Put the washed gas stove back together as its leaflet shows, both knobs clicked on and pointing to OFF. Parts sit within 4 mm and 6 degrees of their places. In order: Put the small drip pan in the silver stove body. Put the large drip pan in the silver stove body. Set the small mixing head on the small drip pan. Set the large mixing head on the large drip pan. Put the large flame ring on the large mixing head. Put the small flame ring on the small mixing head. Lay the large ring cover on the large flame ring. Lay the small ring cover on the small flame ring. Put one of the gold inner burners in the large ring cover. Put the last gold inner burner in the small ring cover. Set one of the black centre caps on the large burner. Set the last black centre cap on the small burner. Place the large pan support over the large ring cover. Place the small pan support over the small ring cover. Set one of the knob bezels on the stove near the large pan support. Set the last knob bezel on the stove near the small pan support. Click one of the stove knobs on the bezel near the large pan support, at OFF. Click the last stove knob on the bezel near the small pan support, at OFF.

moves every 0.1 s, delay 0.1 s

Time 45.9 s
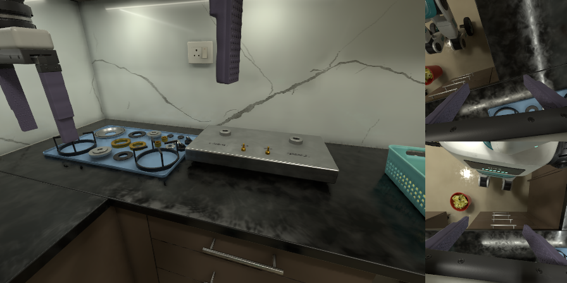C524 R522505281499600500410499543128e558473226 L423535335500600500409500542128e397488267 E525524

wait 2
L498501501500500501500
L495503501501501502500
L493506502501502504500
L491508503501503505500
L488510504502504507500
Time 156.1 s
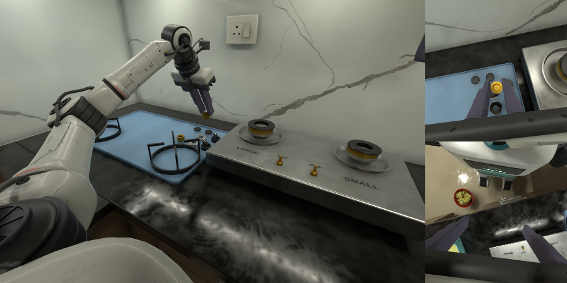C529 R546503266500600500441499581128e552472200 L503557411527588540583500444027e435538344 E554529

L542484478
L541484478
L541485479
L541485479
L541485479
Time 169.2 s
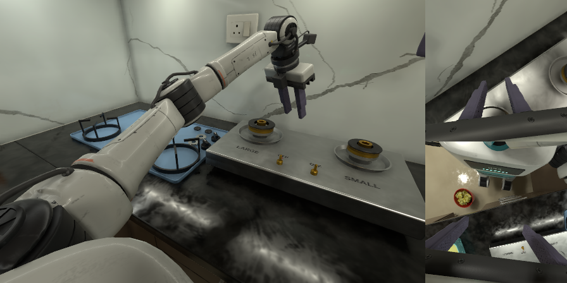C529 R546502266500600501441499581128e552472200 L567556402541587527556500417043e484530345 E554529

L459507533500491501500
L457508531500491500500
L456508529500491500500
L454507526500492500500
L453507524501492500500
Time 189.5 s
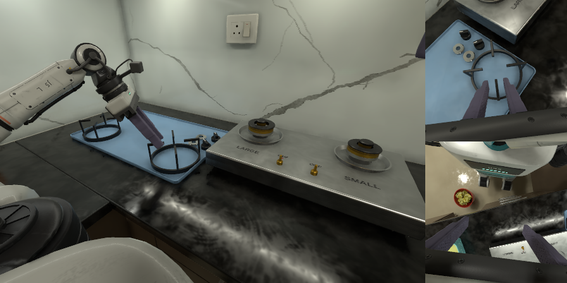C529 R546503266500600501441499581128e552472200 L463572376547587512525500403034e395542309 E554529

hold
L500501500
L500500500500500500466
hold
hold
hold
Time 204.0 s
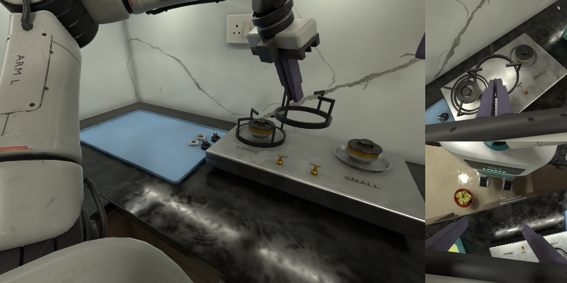C529 R546503266500600501441499581128e552472200 L559532361550583526547500411005e453490328 E554529

L552497484501511499500e542503506
L551499484501511498500e542512511
L549504486501511498500e540516510
L540515488501510498500e532517510
L529528491501508499500e520516509
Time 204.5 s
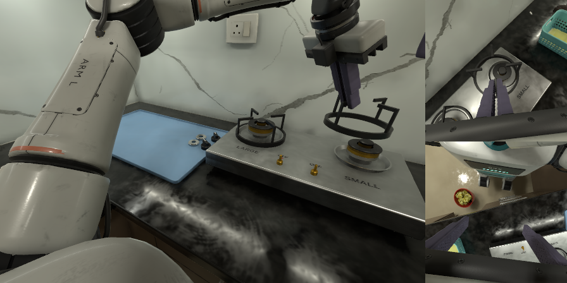C529 R546503266500600501441499581128e551472200 L585536352554583515527500404005e476496332 E554529

L515533496
L505530499
L499516501
L499504500500500499500
hold
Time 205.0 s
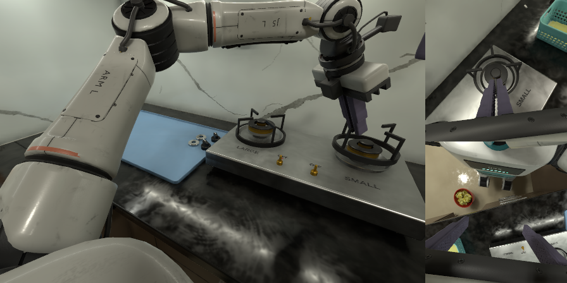C529 R546503266500600500441499581128e552472200 L589549351555582514524500403005e478500334 E554529

hold
L499505500501500498500
L499511500
L499512500
L500508500
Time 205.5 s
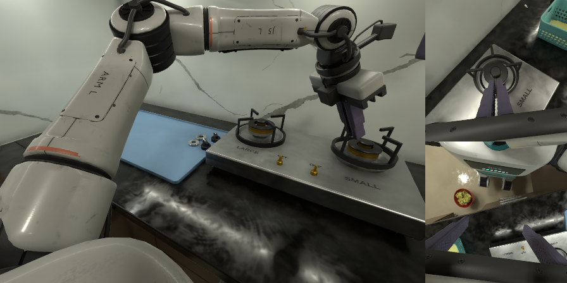C529 R546503266500600500441499581128e552472200 L589553351556581514524500403005e476501335 E554529

L500506500500500499500
L499506500
L499505500
L500504500
hold
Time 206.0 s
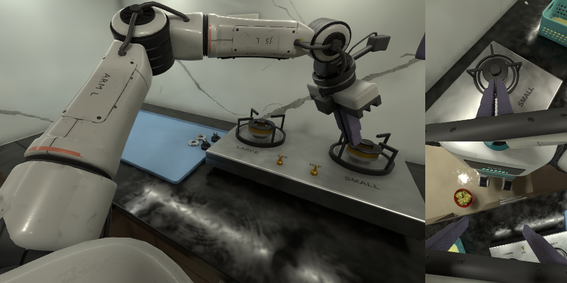C529 R546503266500600501441499581128e552472200 L589556351557581514524500403005e476502336 E554529

hold
hold
L500501500500500500522
hold
hold
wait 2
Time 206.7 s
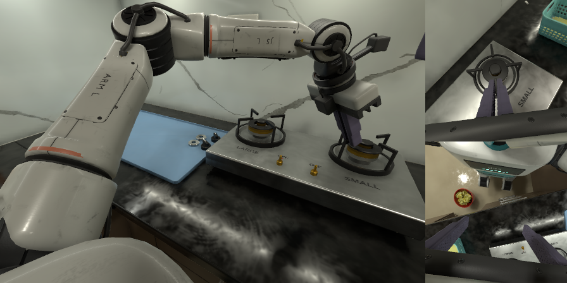C529 R546503266500600501441499581128e552472200 L589556351556582514524500403018e476502336 E554529

L500500500
hold
hold
L499486501
L496472503500499500525
L483472511500498501500e487497500
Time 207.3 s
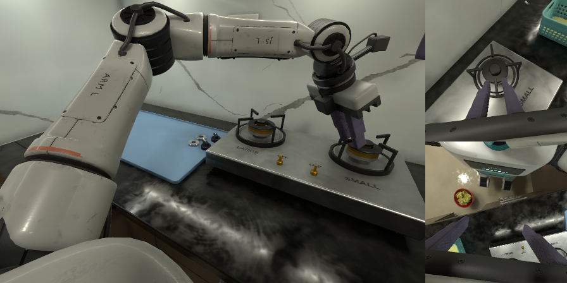C529 R546503266500600500441499581128e552472200 L589552351557581514524500403027e475500335 E554529

L469480521500497501500
L460490528499497501500
L457496528499497502500
L457499528500496502500
L458500528500496502500
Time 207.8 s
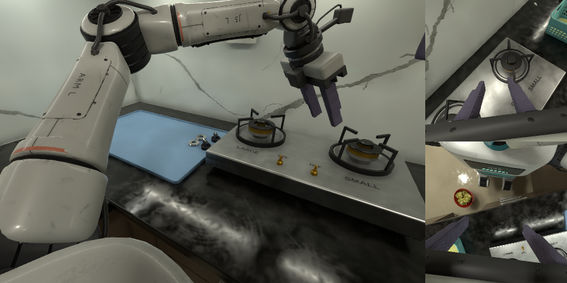C529 R546503266499600501441499581128e552472200 L570545364554582517529500404052e459503338 E554529

L457500529499496502500e472515505
L457500529499496502500
L457500529500496502500
L457499529500496502500
L457500529499496502500
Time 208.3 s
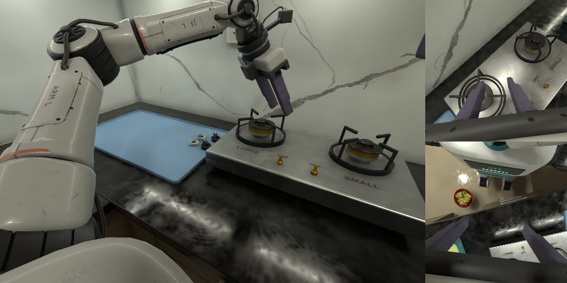C529 R546503266499600501441499581128e552472200 L546544380551584520536500407052e444510339 E554529

L457500529499496502500
L458501529500496502500
L458502529500497502500e486515501
L457505529499496502500
L458509528499496502500
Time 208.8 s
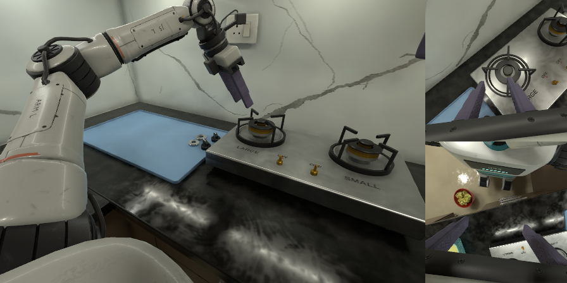C529 R546503266499600501441499581128e552472200 L522545396547585522542500409052e435518339 E554529

L459512527500496502500
L460517527500496502500
L463525525500496501500
L467531522500497501500
L474538518500497501500
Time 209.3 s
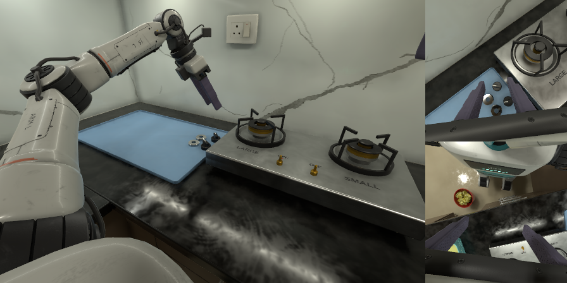C529 R546503266500600501441499581128e552472200 L501555410544587524549500413052e428527339 E554529

L482542513500497501500
L490539507499498501500
L495531503
L498518501
L500506500
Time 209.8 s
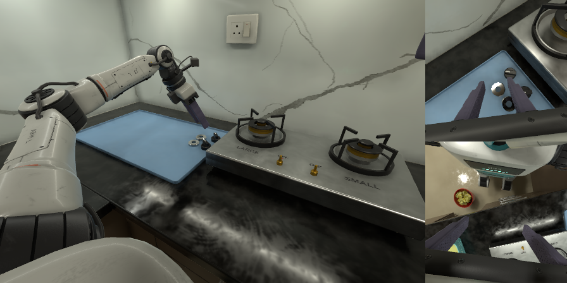C529 R546503266500600501441499581128e552472200 L493575415542587525551499414052e424535338 E554529

hold
hold
L500509500
L500519499
L500521499
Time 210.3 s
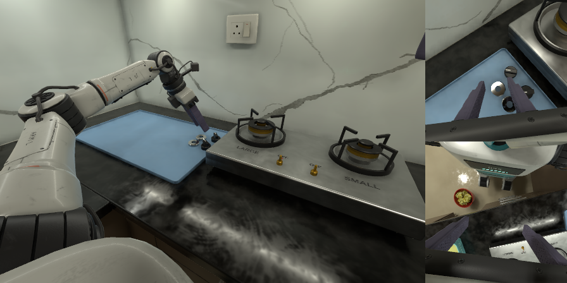C529 R546503266500600501441499581128e552472200 L493578415542587525551500414052e424537338 E554529

L500517500
L500512500
L500507500
L500503500
hold
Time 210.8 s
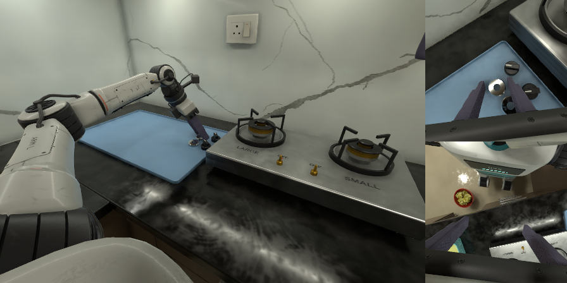C529 R546503266500600501441499581128e552472200 L493585415542587525552500414052e423539337 E554529

hold
L500500500500500500460
L500500500500500500460
L500500500500500500460
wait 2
L500500500500500501460
hold
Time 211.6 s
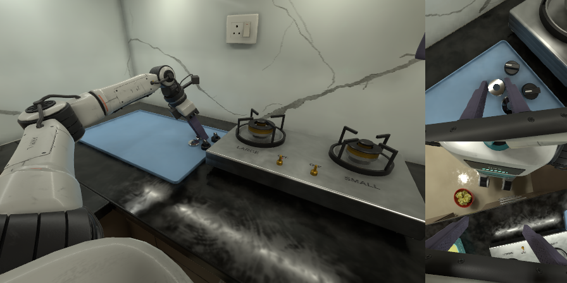C529 R546503266500600501441499581128e552472200 L494585415542587525551500414040e423539338 E554529

hold
hold
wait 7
L501486499
L501470498
L502459493
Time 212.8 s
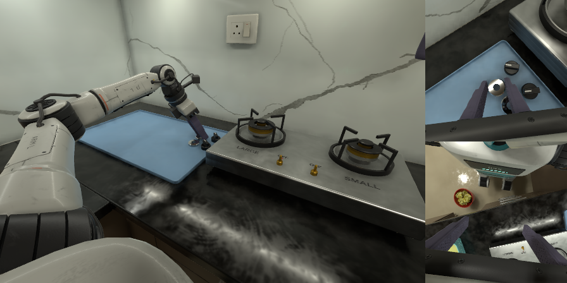C529 R546503266500600500441499581128e552472200 L494581414541588525551500414040e424537338 E554529

L504456487
L507456479500500500500
L509460471
L512467465e498502499
L516474461
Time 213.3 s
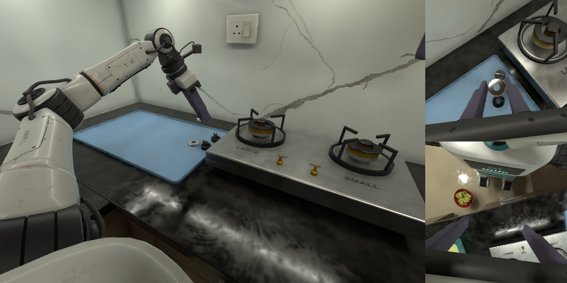C529 R546503266500600500441499581128e552471200 L497558404541587526552500414040e424533337 E554529

L519481459
L523484457
L526489457
L529493458
L532496460
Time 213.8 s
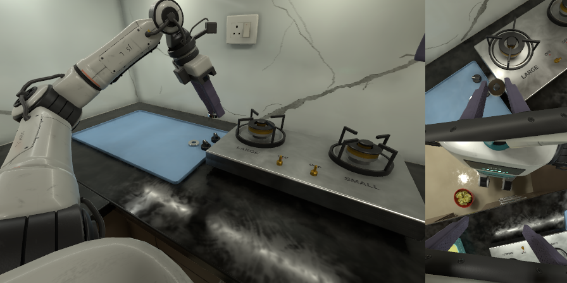C529 R546503266500600500441499581128e552472200 L509549381541588526552501415040e425530337 E554529

L534497462
L537497464
L539498466
L541500469
L542503472e527474500
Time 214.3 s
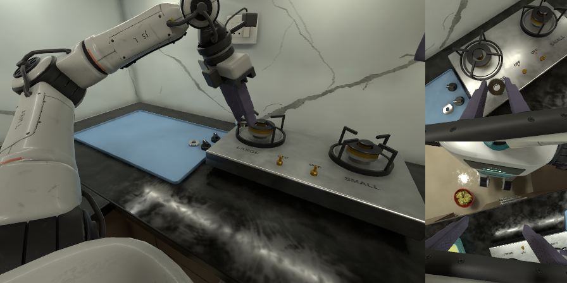C529 R546503266500600500441499581128e552471200 L529547361541588525552501415040e434514337 E554529

L541512476e528480501
L537520480e526486502
L525526488
L512527495
L504518499
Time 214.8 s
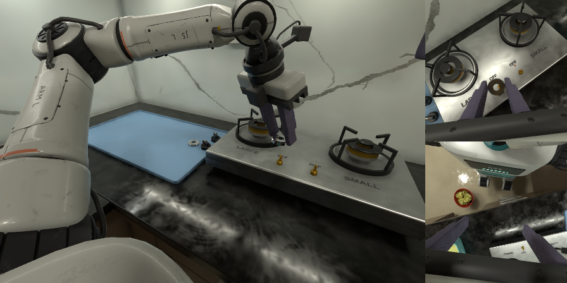C529 R546503266500600501441499581128e552472200 L547557350541588525552501414040e445508338 E554529

hold
hold
hold
L500506500
L500511500
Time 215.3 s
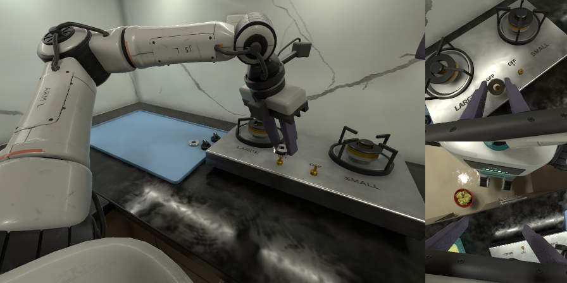C529 R546503266500600501441499581128e552472200 L547560350541588525552500414040e445509339 E554529

L500514500
L500513501
L500511500
L500508500
L500506500
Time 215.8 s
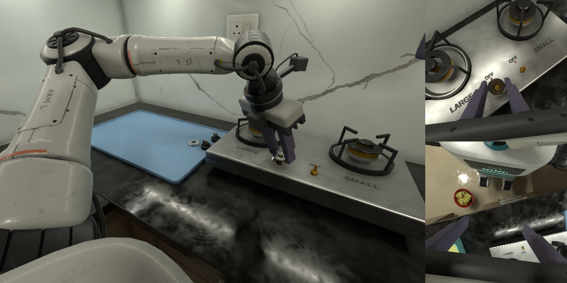C529 R546503266500600501441499581128e552472200 L547567350541588525551500414040e444510339 E554529

L500506500
L500506500
L500505500
hold
hold
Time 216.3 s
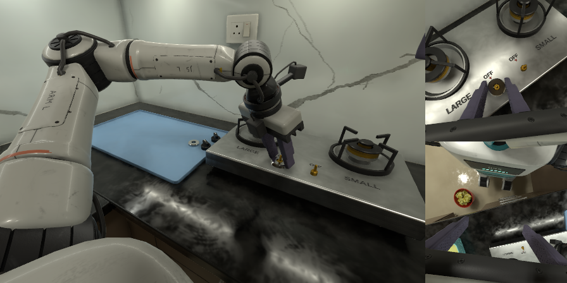C529 R546503266500600501441499581128e552472200 L547569350542588525552500414040e444511340 E554529

L500502500500500500513
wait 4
L500500500
hold
hold
L495487502500501500500
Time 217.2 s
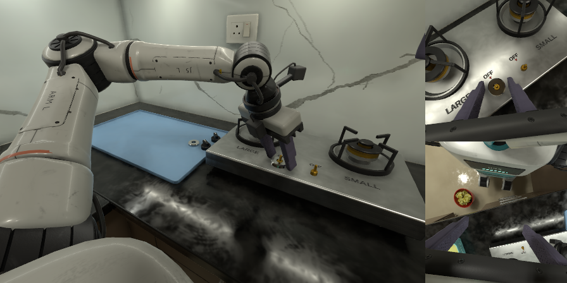C529 R546503266500600501441499581128e552472200 L547570350541588525552500414053e444511340 E554529

L488475504500502500500
L473477509500504500500e475517499
L459487515500506500500e464533499
L453495520500507500500e462544498
L453500523500508500500
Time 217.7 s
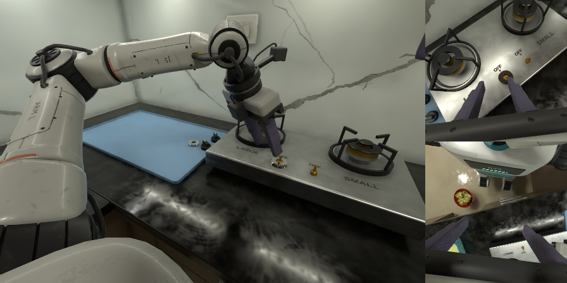C529 R546503266499600501441499581128e552472200 L533561355544587522545500411053e429524339 E554529

L455501526500508501500
L457502529500507501500
L459502533500507501500
L460502536500508501500
L463502538501508501500
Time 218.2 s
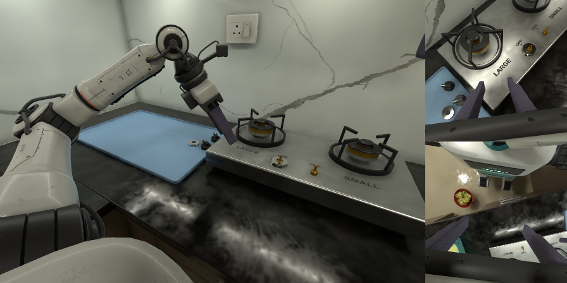C529 R546503266499600501441499581128e552472200 L510561371547587515531499405053e420544336 E554529

L466502540501507501500
L469503543500507501500
L472506545500507501500
L476514543501506501500
L480521539502506501500
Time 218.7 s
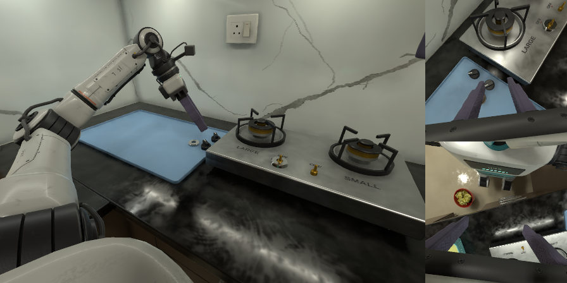C529 R546503266500600501441499581128e552472200 L493563393549587507517499401053e421541336 E554529

L487528528501504501500
L493529516501502501500
L497518507
L499506502
hold
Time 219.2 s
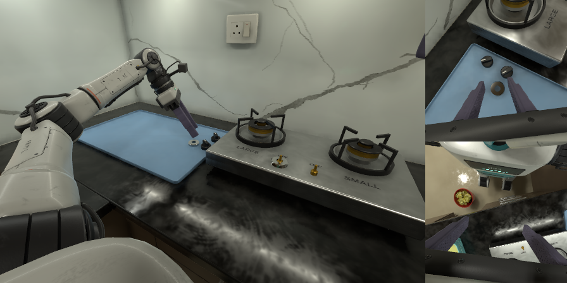C529 R546503266500600501441499581128e552472200 L488575403548587505511500401053e422540337 E554529

hold
L500510500
L500519500
L500521500
L500517500
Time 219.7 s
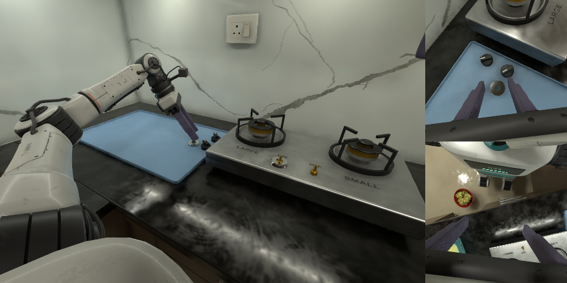C529 R546503266500600501441499581128e552472200 L488580403548587505511500401053e421543336 E554529

L500512500
L500507500
L500503500
hold
hold
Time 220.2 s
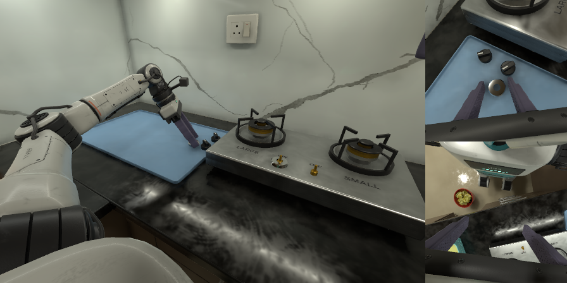C529 R546503266500600501441499581128e552472200 L488585403548587505511500401053e420545336 E554529

L500500500500500500460
L500500500500500500460
L500500500500500500460
hold
L500500500500500500460
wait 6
L500486500
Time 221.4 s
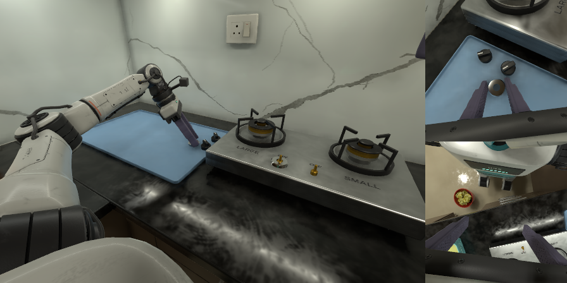C529 R546503266500600501441499581128e552472200 L488585403548587505511500401041e420545336 E554529

L501471498
L505459493500499500500
L508456486500498500500
L513458479500498500500
L517464472500498500500
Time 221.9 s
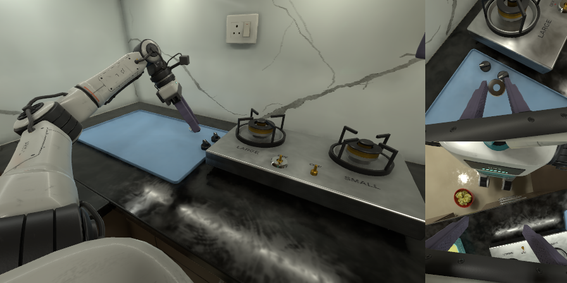C529 R546503266500600500441499581128e552472200 L491565397548587507514500401041e421539337 E554529

L522471467500497500500
L525477464499497500500
L528483462499497500500
L531487462499497499500
L533492463499497499500e506491503
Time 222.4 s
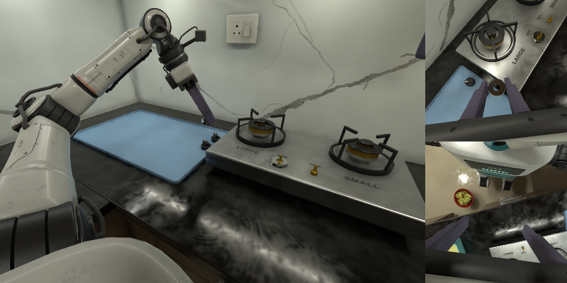C529 R546503266500600500441499581128e552472200 L505553378547588510520501402040e422536337 E554529

L535495464499497499500e506487502
L537499465499497500500e508481502
L538498467500497499500e511477502
L540500469500497499500e516473502
L542500471500497499500e520470502
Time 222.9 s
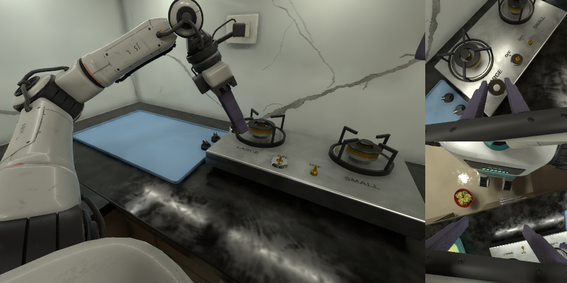C529 R546503266500600500441499581128e551471200 L526551359546588513527501404040e428524338 E554529

L543501473500497499500
L544501474500497499500
L545501476499497499500
L546501479499497499500
L546503482500497499500e540475496
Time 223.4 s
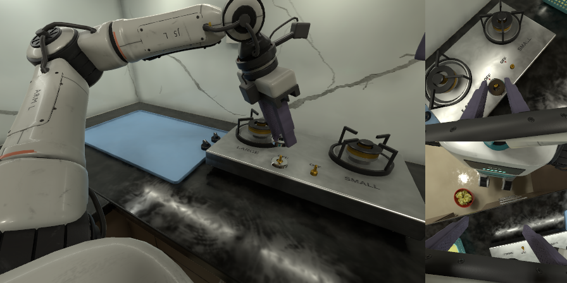C529 R546503266500600500441499581128e551471200 L550552345545588515532500405040e445505337 E554529

L543508484500497499500e540482496
L532515489500498499500e529490498
L520519495e517497500
L509514499500499499500e507501501
hold
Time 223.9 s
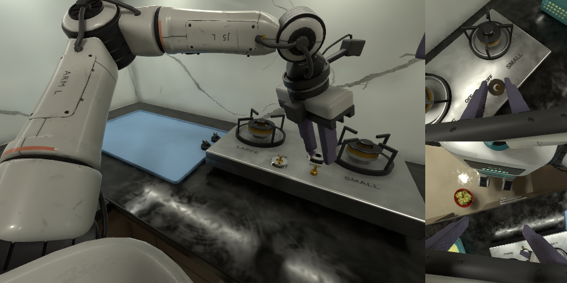C529 R546503266500600501441499581128e551471200 L565560339545588517536500407040e460500336 E554529

hold
hold
hold
hold
L500505501
L499511501
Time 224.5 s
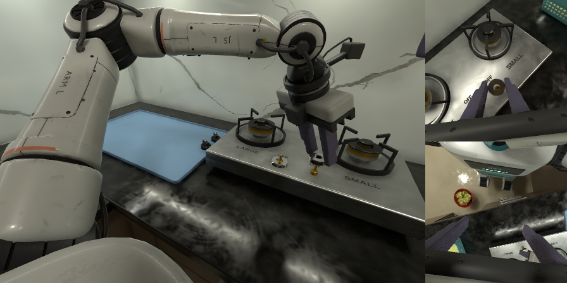C529 R546502266500600501441499581128e551471200 L565560340545588517536500407040e460500336 E554529

L499514500
L500514500
L500511500
L500508500
L500506500
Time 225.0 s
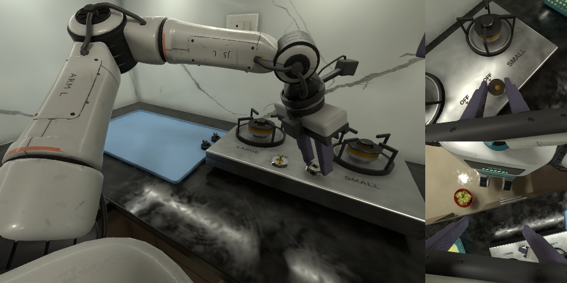C529 R546502266500600501441499581128e551471200 L565567340545588517536500407040e460502337 E554529

L500506500
L499507501
L500506501
L500503501501500500500
hold
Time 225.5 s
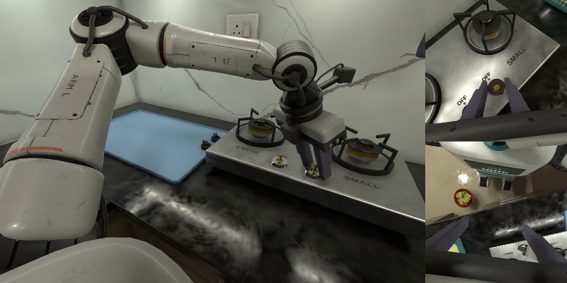C529 R546502266500600501441499581128e552472200 L565569340545587518536500407040e460502338 E554529

hold
L499502501500500500514
hold
hold
hold
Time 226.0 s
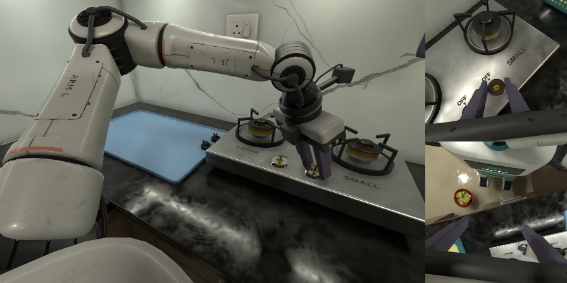C529 R546502266500600501441499581128e551472200 L564569340545587518536500407054e460502338 E554529

hold
hold
L496486500500496501500
L488473501499491502493
L470474502498483504500e485490493
L453484504497475505500
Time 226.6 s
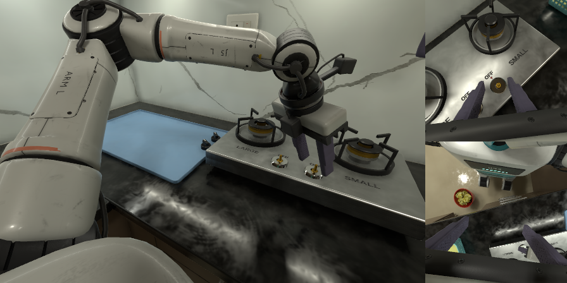C529 R546503266500600501441499581128e551471200 L560562340542588521545500411054e456499335 E554529

L445493509496471506500
L443498512495469506500
L445501517494467506500
L448501522493467505500e481507499
L452501526493467504500e483510501
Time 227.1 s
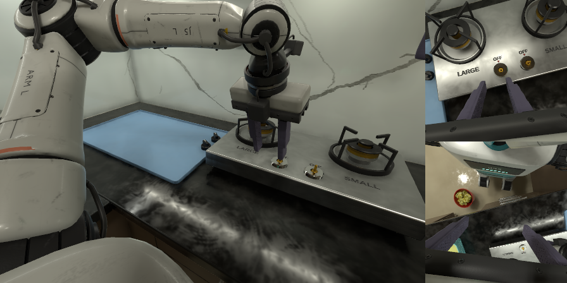C529 R546503266499600501441499581128e552472200 L531559347518594530586499449047e443500333 E554529

L455502530493466504500e487510502
L459501535492466503500
L463501540492467502500
L468502544493468501500
L473504546493468500500
